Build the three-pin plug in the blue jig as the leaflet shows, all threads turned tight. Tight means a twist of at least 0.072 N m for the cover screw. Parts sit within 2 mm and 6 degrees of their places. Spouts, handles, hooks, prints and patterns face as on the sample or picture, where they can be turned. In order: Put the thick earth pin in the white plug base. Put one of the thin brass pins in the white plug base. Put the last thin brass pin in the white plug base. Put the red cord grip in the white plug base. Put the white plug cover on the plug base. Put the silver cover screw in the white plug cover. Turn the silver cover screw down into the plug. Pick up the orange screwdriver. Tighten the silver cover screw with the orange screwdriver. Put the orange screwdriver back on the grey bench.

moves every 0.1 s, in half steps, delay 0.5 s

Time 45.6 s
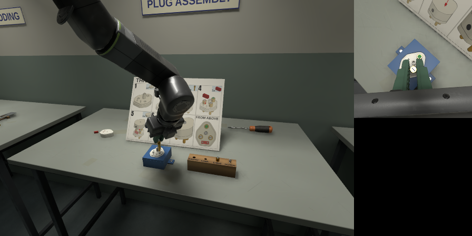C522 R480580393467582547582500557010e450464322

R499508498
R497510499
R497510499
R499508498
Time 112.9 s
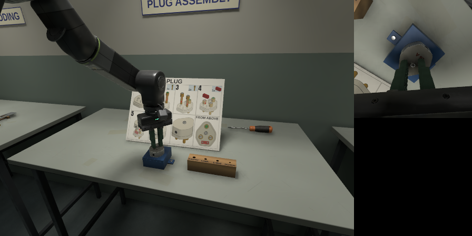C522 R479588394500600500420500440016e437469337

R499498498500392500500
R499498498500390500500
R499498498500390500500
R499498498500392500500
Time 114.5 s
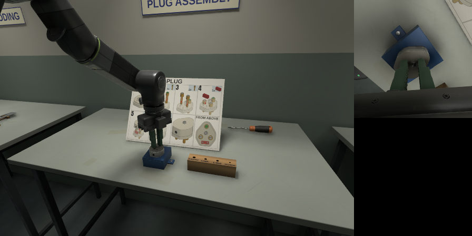C522 R478588394500600500566500575016e437469337

hold
R499498498
R499498498500500500484
hold
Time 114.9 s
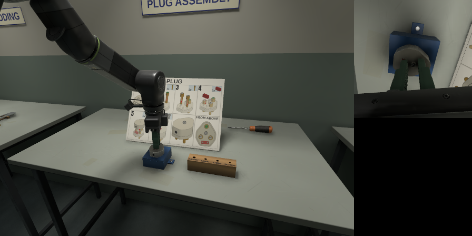C522 R478588394500600500494500600016e437469337

hold
R499498498
R499498498500506500500
R499498498500530500500
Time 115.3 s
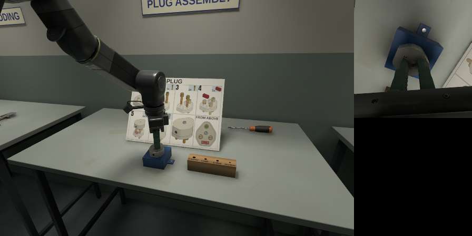C522 R479588394500600500477500597016e437469337

R499498498500558500500
R499498498500582500500
R499498498500600500500
R499498498500608500500
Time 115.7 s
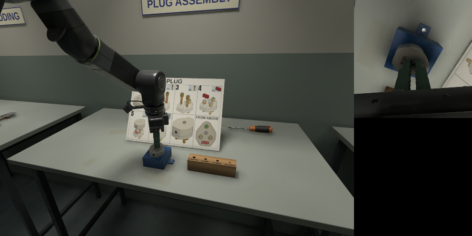C522 R479588394500600500478500598008e437469337

R499498498499608498500
R499498498499608498500
R499498498500610500500
R499498498502610499500
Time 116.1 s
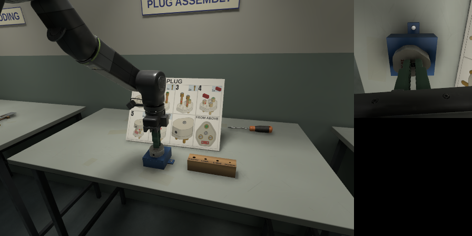C522 R479588394500600500536500593007e437469337

R499498498500610500500
R499498498500608500500
R499498498500608500500
R498498497500610500500
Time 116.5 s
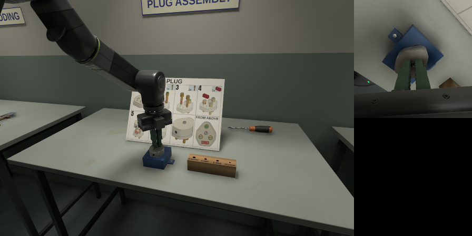C522 R479588394500600500589500545007e437469337

R498498497500610500500
R498498497500608500500
R499498498500608500500
R499500498500610500500
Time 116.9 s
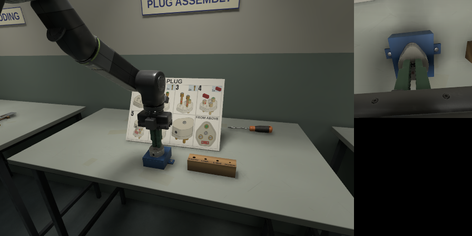C522 R479588394500600500593500464007e437469337

R499500498502610499500
R499498498502610499500
R499498498500608500500
R499498498501608502500
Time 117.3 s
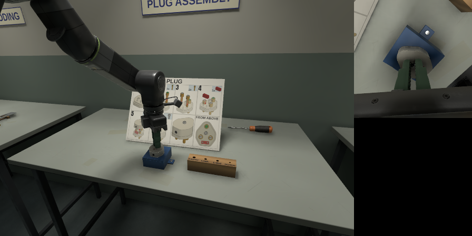C522 R479588394500600500526500404007e437469337

R499498498502610499500
R499498498500610500500
R499498498500608500500
R499498498500592500500
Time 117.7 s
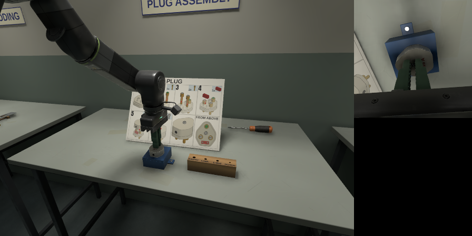C522 R479588394500600500455500411007e437469337

R499498498500572500500
R499498498500542500500
hold
hold
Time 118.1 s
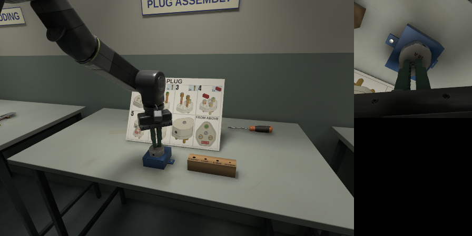C522 R479588394500600500404500473007e437469337

R499498498502500499510
R499498498502500499509
R499498498500500500500
hold
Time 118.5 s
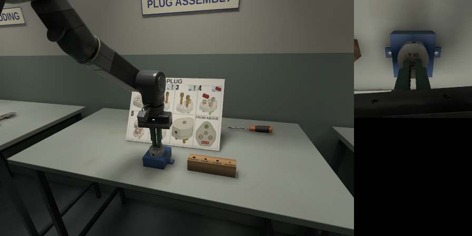C522 R479588394500600500401500517007e437470337

hold
hold
hold
hold
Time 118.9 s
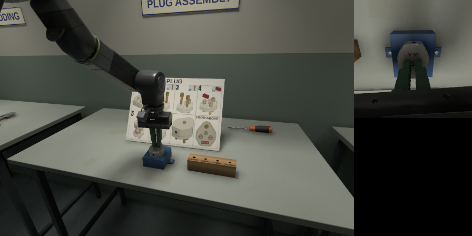C522 R479588394500600500401500517013e437469337

hold
hold
R497500499
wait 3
R499494498
R499486498500500500538
R499466498
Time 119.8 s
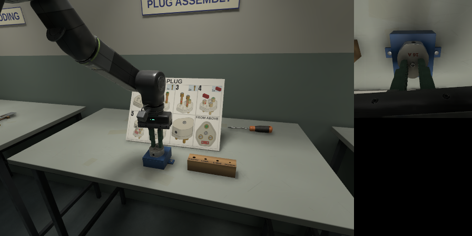C522 R478588394500600500401500517016e437470337

R499444496
R494424487
R487416477
R484426472
R484444472
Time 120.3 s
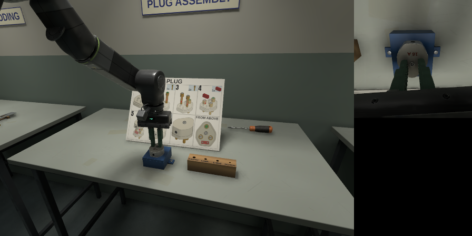C522 R478587395500600500401500517016e436469337

R489468481
R495484489
R497494495
hold
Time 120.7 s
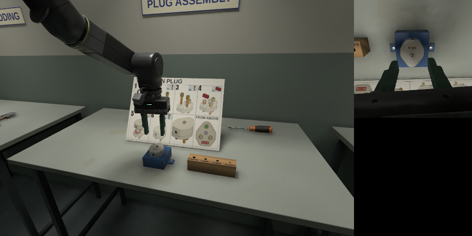C522 R477572392500600500401500517055e433461329

hold
hold
B501498500
B502494501
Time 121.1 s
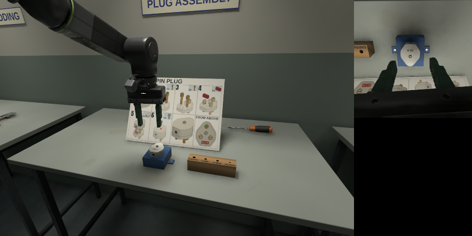C522 R475564388500600500401500517054e430457323

B505487502
B508480503
B511473504
B513467504
B515461505
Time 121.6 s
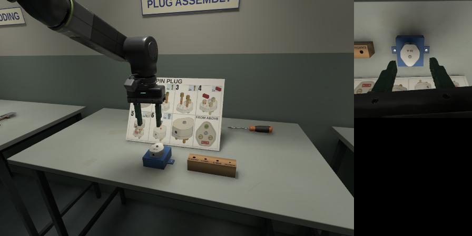C522 R475564388500600500401500517054e431456323

B517456506
B519451507
B521447507
B522443508
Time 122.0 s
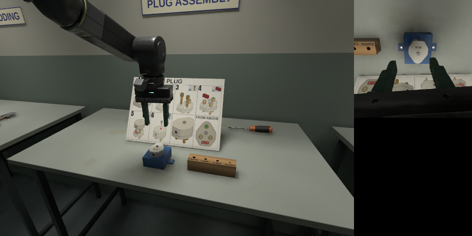C522 R484564389500600500401500516054e443456323

B523440508
B524437509
B525436509
B526435509
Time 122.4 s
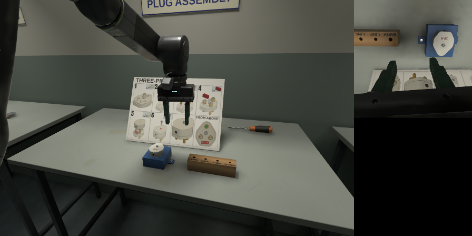C522 R501564391500600500401500514054e458456325

B526435509
B526435509
B525436508
B524438508
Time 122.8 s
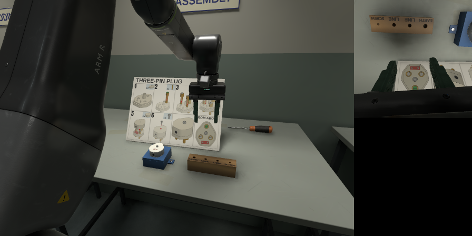C522 R525564394500600500401500512054e485456327

B523441508
B522444508
B521448507
B519452507
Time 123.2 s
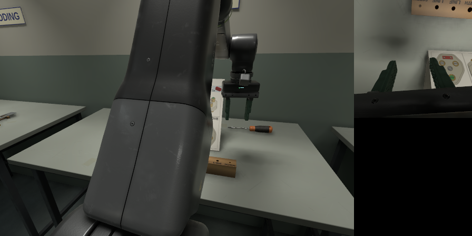C522 R553564399500600500400500509054e514456330

B517457506
B514463505
B512469504
B509475504
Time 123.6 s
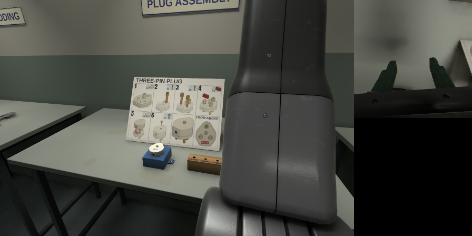C522 R580564404500600500400500506054e546456335

B507482503
B505489501
B502495500
hold
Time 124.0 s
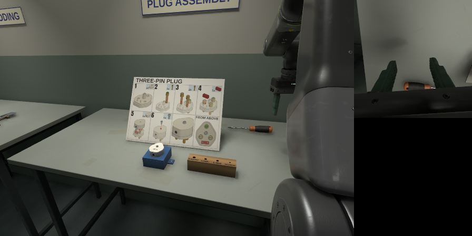C522 R598564408500600500400500505054e563456338

hold
hold
hold
R499498498
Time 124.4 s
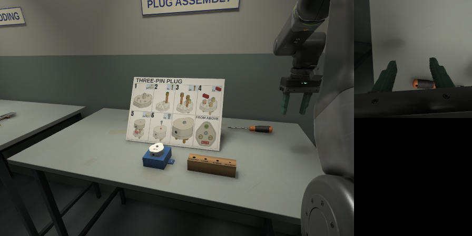C522 R604564410500600500400500504054e568456339

R499494498
R499490498500496500500
R499486498501490502500
R498482505502470504500
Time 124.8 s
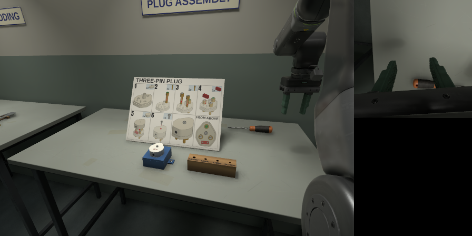C522 R604564410500600500400500504054e568456339

R497482513503450505500
R497496521504434507500
R495510527504426507500
R495518527506424508500
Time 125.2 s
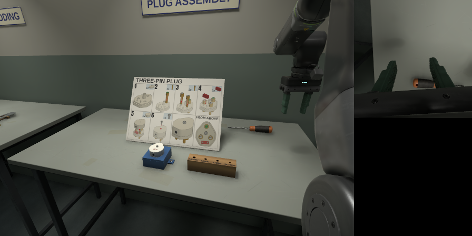C522 R604562410500600500400500502054e568456338

R495518525506422508500
R496518524508422507500
R495520527511422508500
R495520527513422509500
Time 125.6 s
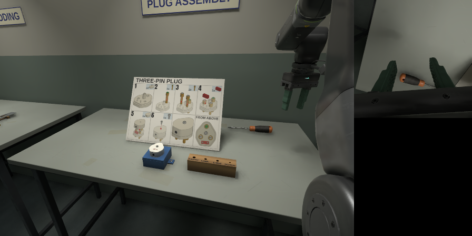C522 R603561414495600501408496461054e570458341

R495520525515422508500
R495518525516422505500
R495518525516422505500
R495520525517422507500
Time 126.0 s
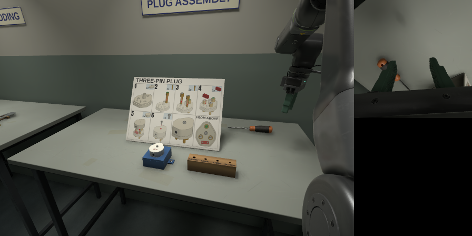C522 R602565419489599501440494421054e571462346

R496520524520420508500
R495520525523420506500
R495518525525422505500
R495520525525422505500
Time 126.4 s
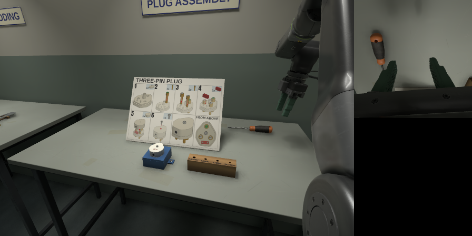C522 R602569425482598503495502400054e574467351

R495520525527420505500
R495520525529420504500
R495520525530422503500
R495520525533422504500
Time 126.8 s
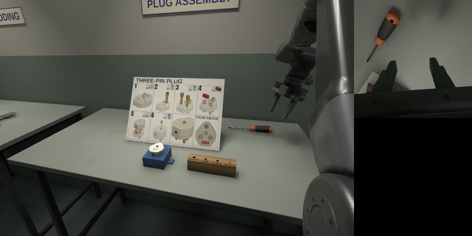C522 R600575432474596505558520421054e577474357

R495520525533422504500
R496520524535422503500
R496520524537422502500
R495520525538422501500
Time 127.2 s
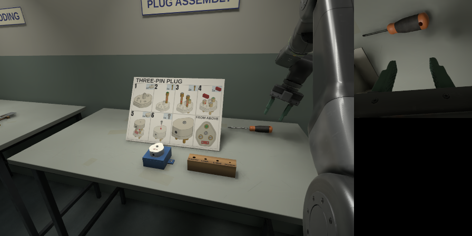C522 R600579437468594506588533466054e579479361

R495520525541424502500
R494520523541426502500
R495520522540430500500
R495516518533444499500
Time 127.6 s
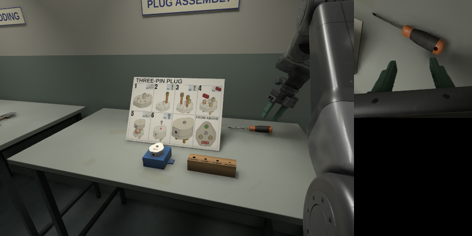C522 R599584443461592509589535530054e582486366

R495510513524462499500
R496504506515478499500
R498502501507490501500
hold
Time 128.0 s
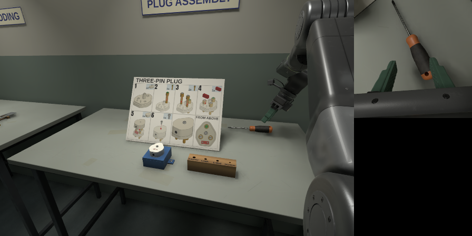C522 R598589450453588511548515586054e585496371

hold
hold
R499500498
R498506496
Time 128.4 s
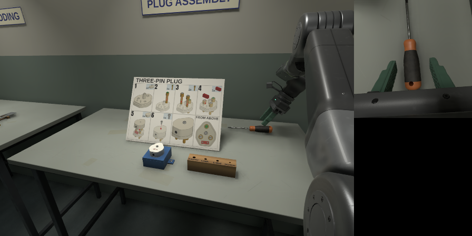C522 R597591453450586512525501597054e585498372

R495518494500502500500
R495528494
R497534495502502499500
R498534496
R498522496
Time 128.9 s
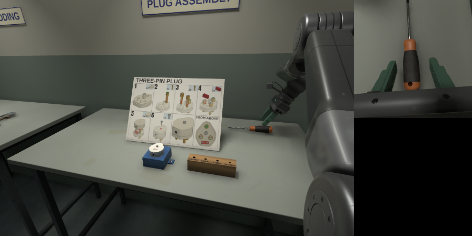C522 R597592453450586512524500597054e586499372

R499512498
R499504498
hold
R499498498500500500460
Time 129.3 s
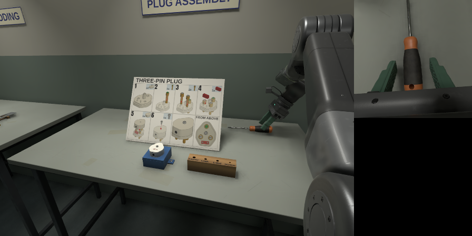C522 R597599452450586513525500597054e586501373

R499498498500500500460
R499498498500500500460
R499498498500500500460
R499498498500500500490
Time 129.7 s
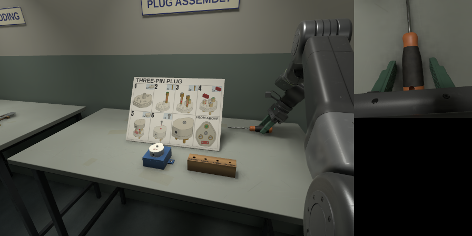C522 R597601452450586513525500597054e586502374

R499498498500500500490
R499498498500500500490
hold
hold
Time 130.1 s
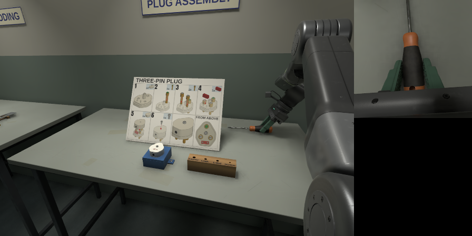C522 R597601452450586513525500597033e586502374

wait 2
R499494498
R499490498
R499478498499498498500
R497462495496496493500
R492434475487488478500
R486414453479478461500
R476404434479470448500
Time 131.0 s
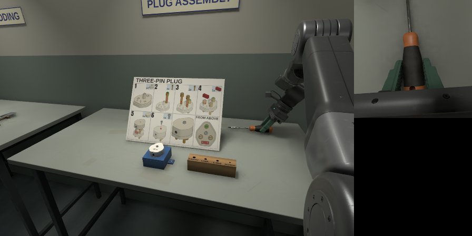C522 R597601452450586513525500597033e586502374

R467406420481466444500
R453410418489464443500
R438416424497462444500
R421420432503462447500
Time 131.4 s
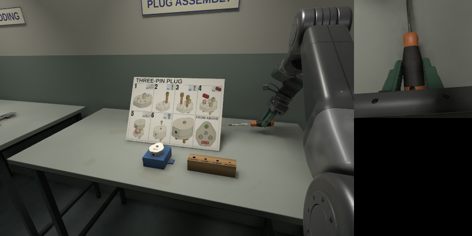C522 R596590448460592504519504598033e582496372

R412428439507460452500
R404436445513458458500
R395442451517458462500
R391448456517458467500
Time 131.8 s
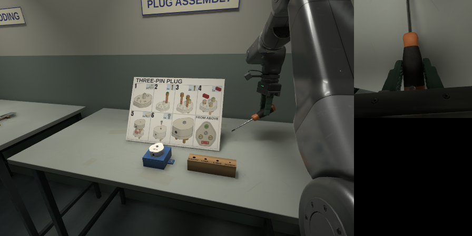C522 R587571432502599490497511599033e564474361

R388456459520458472500
R386464463520458477500
R384468464520458481500
R383474467521458483500
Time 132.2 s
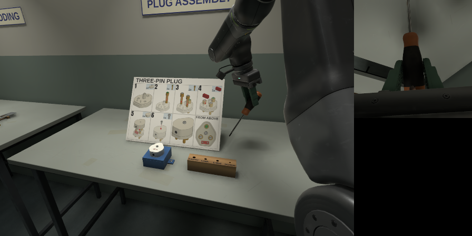C522 R567556419539592504470509595033e545456341

R381480468520460486500
R379488468517460489500
R380492470516462492500
R378496471515464495500
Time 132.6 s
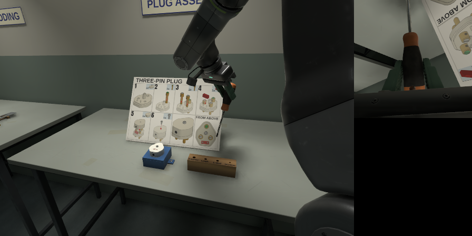C522 R542547411552580532442505581033e534448323

R379500473513464496500
R385504475512468496500
R395508477510472497500
R422516483506480499500
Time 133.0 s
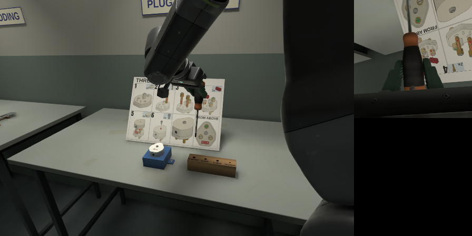C522 R515543404545568558420502560033e528446312

R453520490504488500500
R480516496502494499500
R497508499
hold
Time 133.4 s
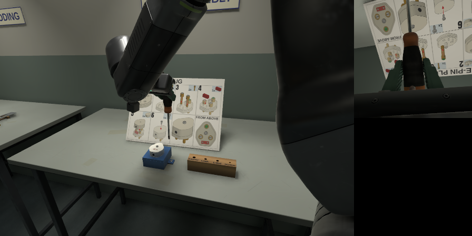C522 R488543398531559575407500538033e520447308

hold
hold
hold
hold
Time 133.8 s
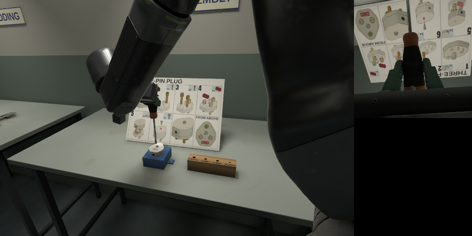C522 R478547395524557579405500530033e514449309

R504498500
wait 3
R503502501
R504506500
R504508500
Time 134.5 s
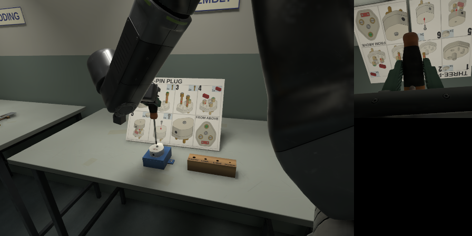C522 R479547396525557578405500530033e514449309

R503508501
R502508499
R502508499501500502500
R502506499
R502498499500500500500
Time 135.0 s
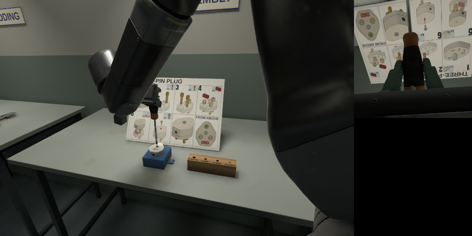C522 R479548396525557579405500530033e513450310

hold
hold
hold
hold
